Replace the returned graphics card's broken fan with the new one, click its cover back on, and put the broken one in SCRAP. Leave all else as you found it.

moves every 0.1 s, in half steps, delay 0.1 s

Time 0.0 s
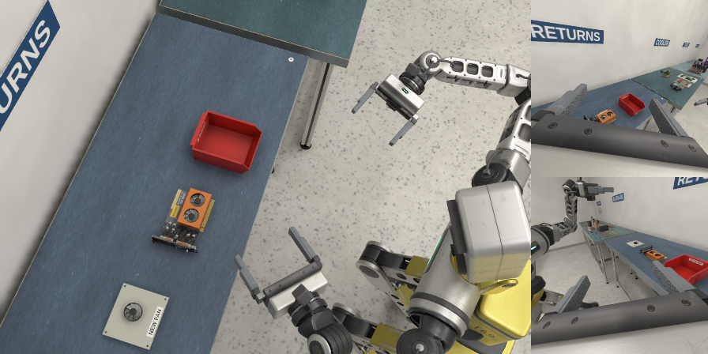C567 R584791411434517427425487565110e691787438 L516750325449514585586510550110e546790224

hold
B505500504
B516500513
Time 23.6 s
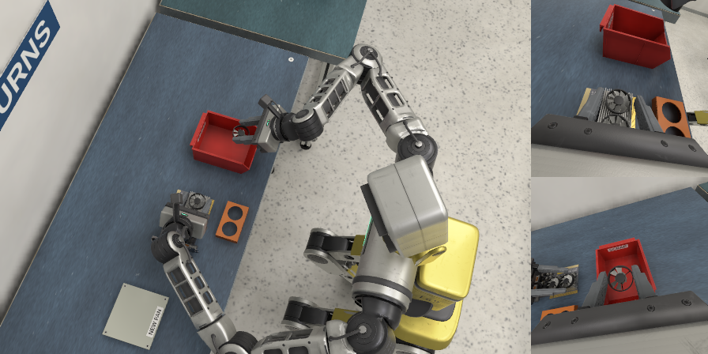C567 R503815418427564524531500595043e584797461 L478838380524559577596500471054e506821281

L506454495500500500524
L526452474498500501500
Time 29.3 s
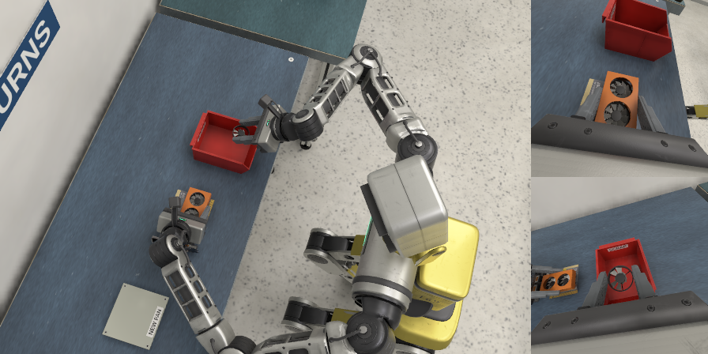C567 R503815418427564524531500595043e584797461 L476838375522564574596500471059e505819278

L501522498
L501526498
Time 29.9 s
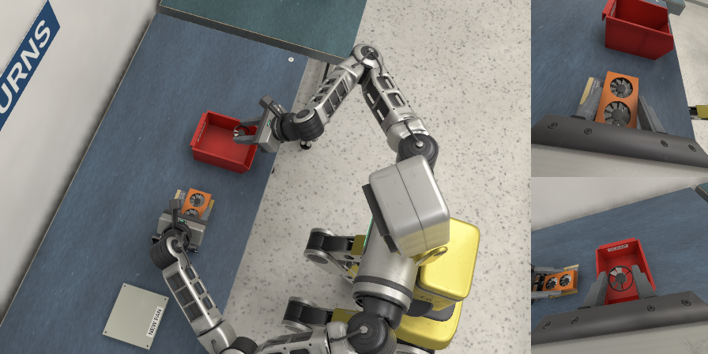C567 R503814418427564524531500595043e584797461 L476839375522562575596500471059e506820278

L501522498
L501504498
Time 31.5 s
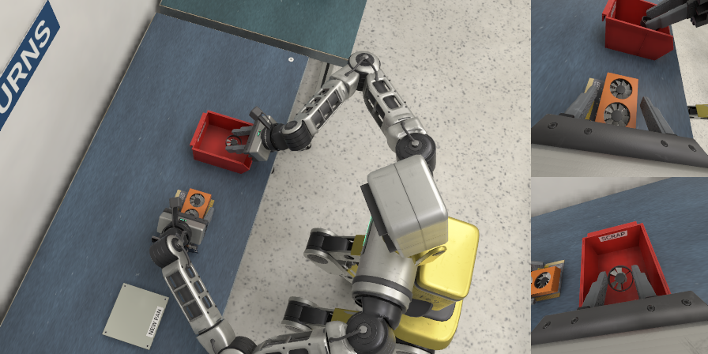C567 R498833419427564523530499595043e585804461 L476838375522564574596500471078e505819278

R498536499 L498460491
R498522499 L498438479
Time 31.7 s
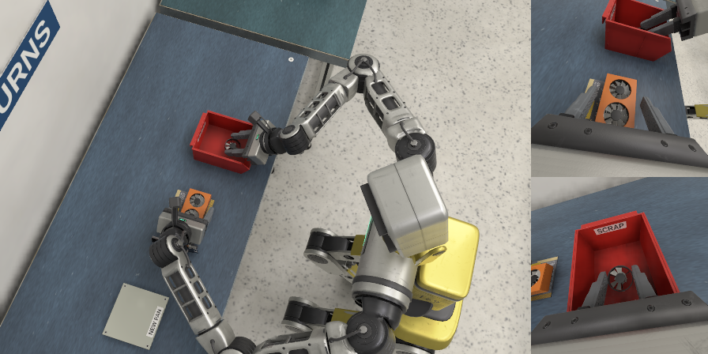C567 R498838420427564523530499595043e586807460 L476836375522564574596500471078e505819277

R500514500 L500430465
L504438445
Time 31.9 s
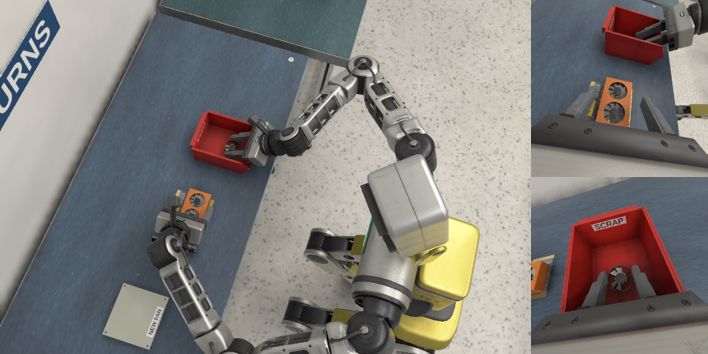C567 R497840419427564523530500595043e586808460 L476828372522564574596500472078e504816276

R500502500500500500513 L509454426
L510462415
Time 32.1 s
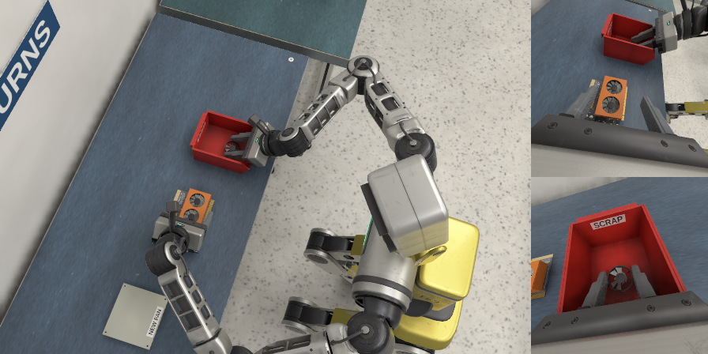C567 R497841420427564523530500595044e586808460 L477822365522564574596500472078e504813272

L513468414
L513470420
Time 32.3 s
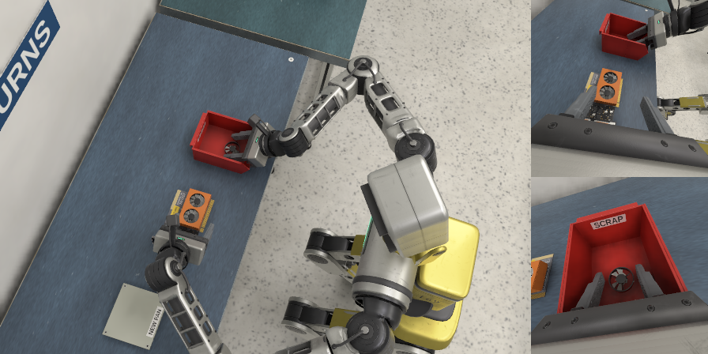C567 R497841419427564523530500595056e586808460 L477819358521564574596501472078e506812264

R502496501 L511474428
R504478499 L508480446
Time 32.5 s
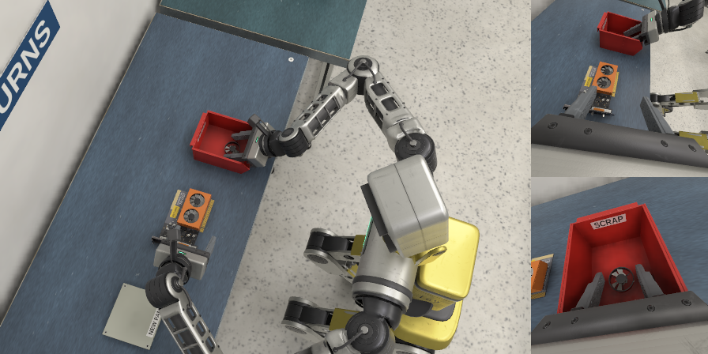C567 R497841419427565523530500595056e586808460 L479815347521564574596501472078e508810257

R509456498 L504486464
R514436496 L503494482
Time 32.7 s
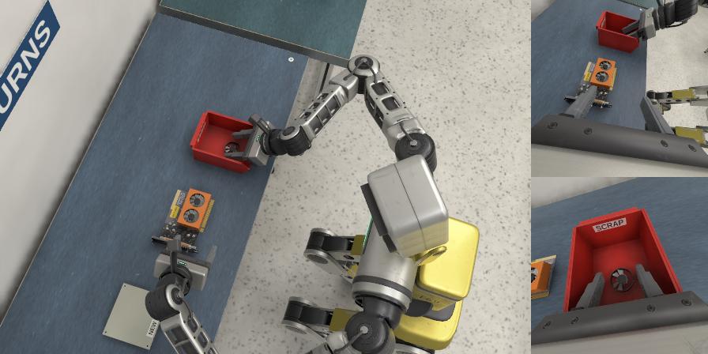C567 R498838419427564523530500595056e586808460 L480813342521564574596501472078e510809252

R519422493
R530418490 L500500500
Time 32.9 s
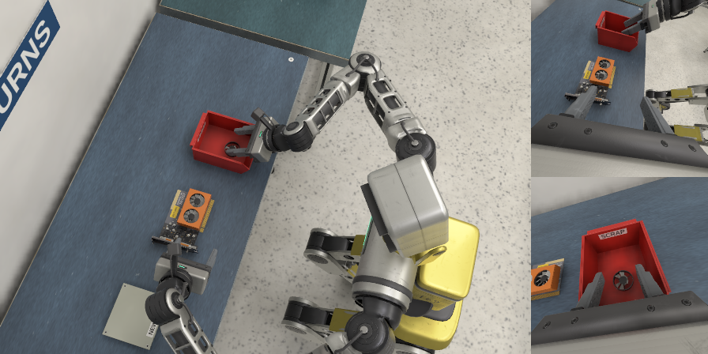C567 R500830419427564523530500595056e586805461 L480813340522564574596500471078e511809251

R543422488e505460510
R550432486
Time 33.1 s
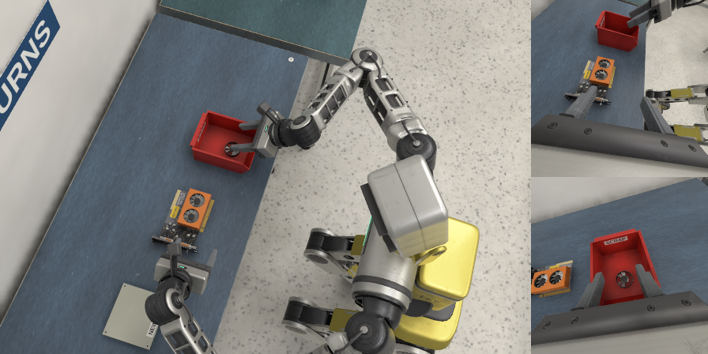C567 R502823418427564523530500595056e585801461 L480813340522564574596500471078e511809251

R548442485
R539458489
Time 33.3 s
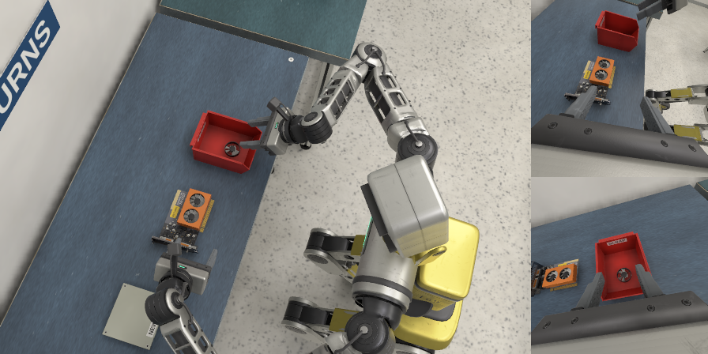C567 R508815416427564523530500595056e586797462 L480813340522564574596500471078e511809251

R528472491
hold
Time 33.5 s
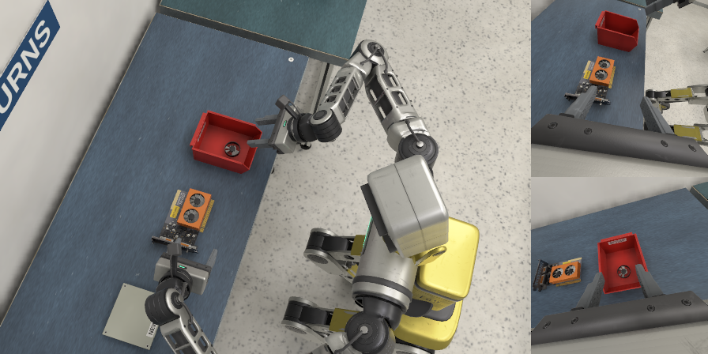C567 R513809415427564523530499595056e587795463 L480813340522564574596500471078e511809251

R502496499
hold
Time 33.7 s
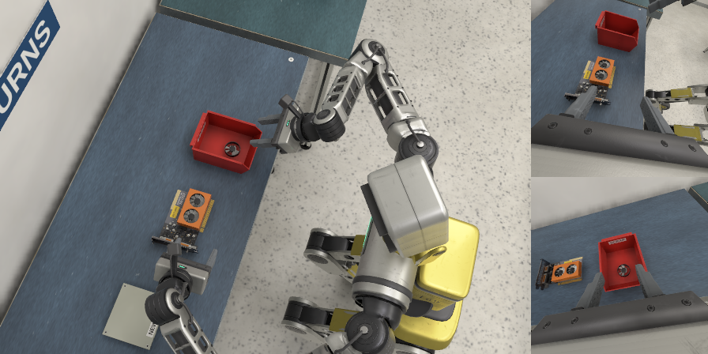C567 R514808414427564523530500595056e587794463 L480813340522564574596500471078e511809251

hold
hold
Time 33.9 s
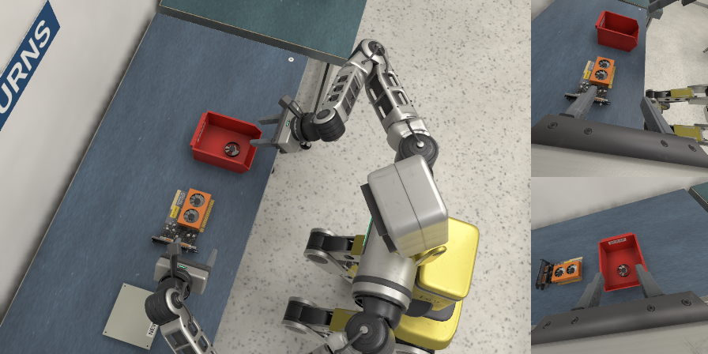C567 R514808414427565523530500595056e586794463 L480813340522564574596500471078e511809251

hold
hold
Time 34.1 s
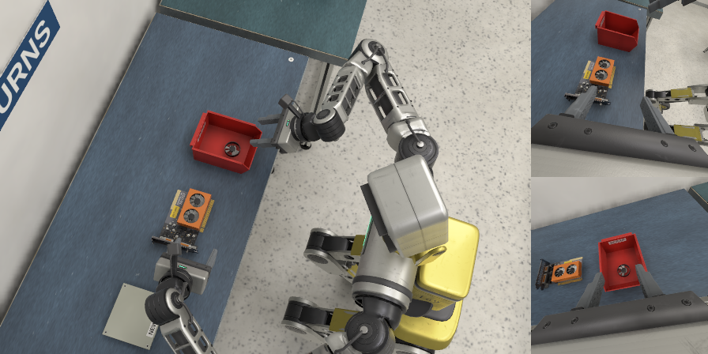C567 R514808414427564523530500595056e586794463 L480813340522564574596500471078e511809251

hold
hold
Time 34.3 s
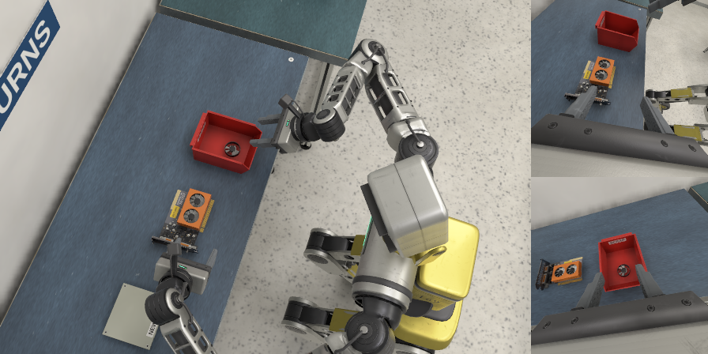C567 R514808414427564523530500595056e586794463 L480813340522564574596500471078e511809251

hold
hold
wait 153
done
